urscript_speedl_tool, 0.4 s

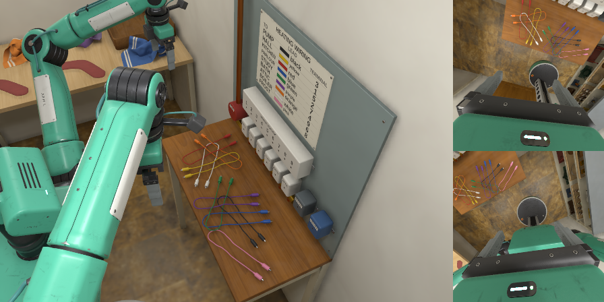R -143 577 456, 0 100 0, 16 0 -99, 110. L -205 678 1017, -2 100 1, 52 1 -85, 110. Base. Camera 2110, 0 74 67, 100 1 0

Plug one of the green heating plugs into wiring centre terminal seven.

speedl(in_tool([0.000, 0.000, 0.000, 0.00, 0.00, 0.00]), a=5) # right
rq_move(0) # right
speedl(in_tool([-0.022, -0.085, 0.255, -0.03, -0.08, -0.52]), a=5) # left
rq_move(0) # left
set_base([0.000, 0.000, 0.000])
